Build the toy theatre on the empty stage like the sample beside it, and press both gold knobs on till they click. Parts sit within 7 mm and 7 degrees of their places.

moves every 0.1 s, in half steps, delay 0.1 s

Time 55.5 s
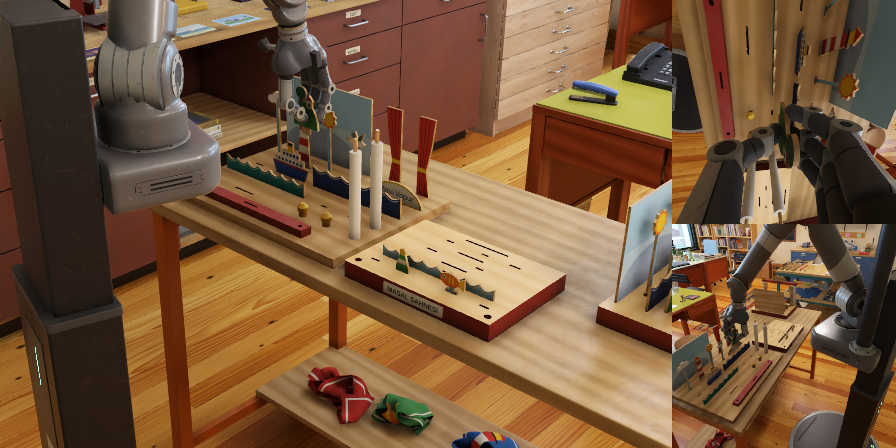C526 R485671732513598515567481572000t500488675i530510677m500509678r470509678e431534669

R561462423
R564464424
R563466422
R561470421
R563476420498500501500
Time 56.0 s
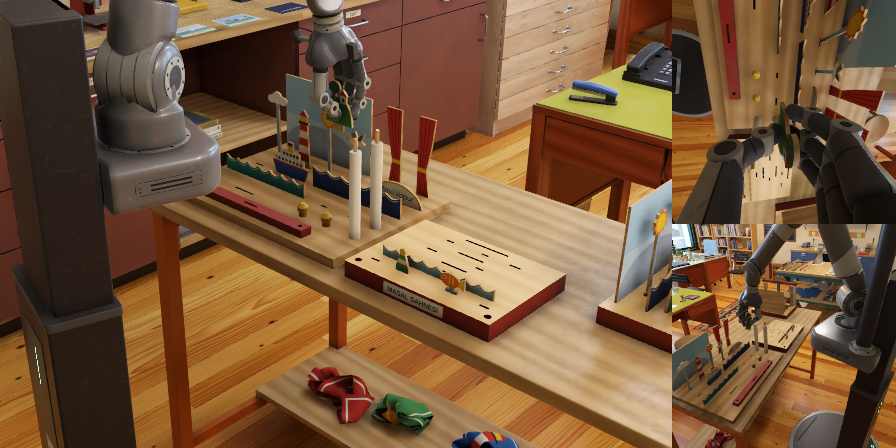C526 R502661710512598514567482572000t500488675i530510677m500509678r470509678e438527654

R564486420
R567496421498500501500
R566514423
R566532428498500501500
R563550438
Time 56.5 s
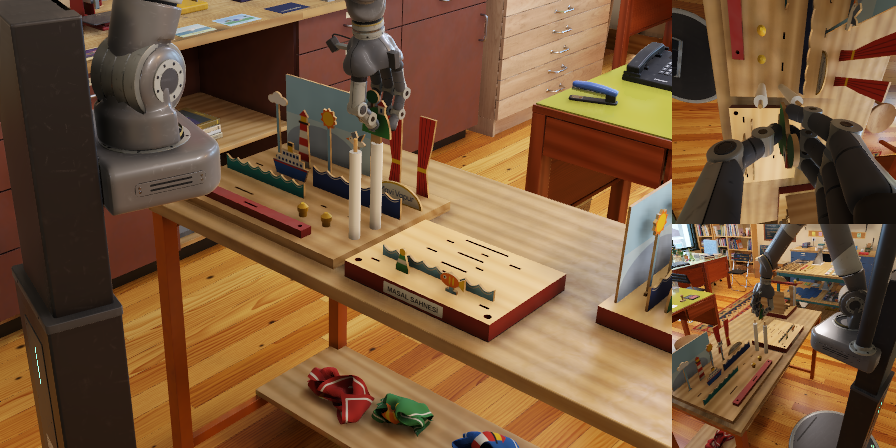C526 R521660688511599513567483572000t500488675i530510677m500509678r470509678e445526647

R561566447
R555576454
R551582460
R547586468499500498500e577550518
R543590472e575554515
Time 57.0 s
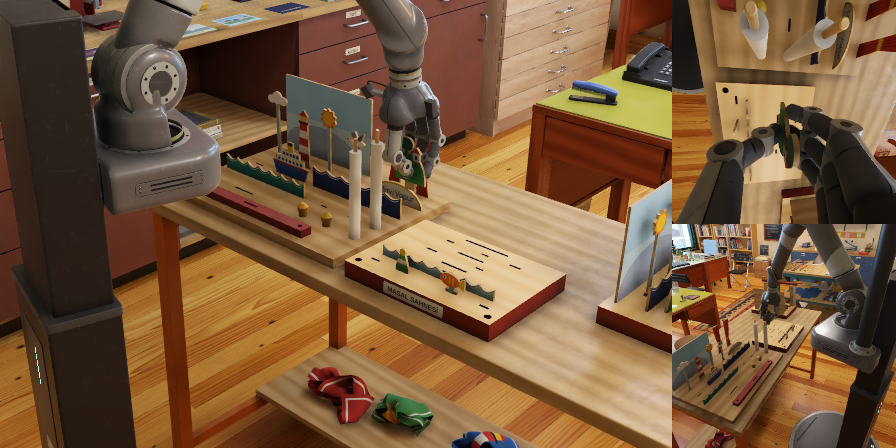C526 R536681675510599512567484572000t500488675i530510677m500509678r470509678e465536651

R538584478t500529484m500484492
R534576482
R524562486
R518546491
R509530496
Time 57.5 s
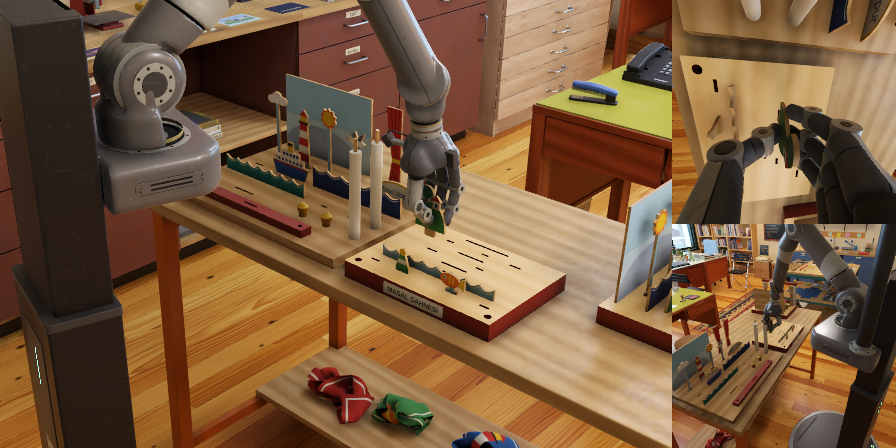C526 R546702669510599512567484573000t500488675i530510677m500509678r470509678e484550652

R504522498
R500512500
R500504500
hold
hold
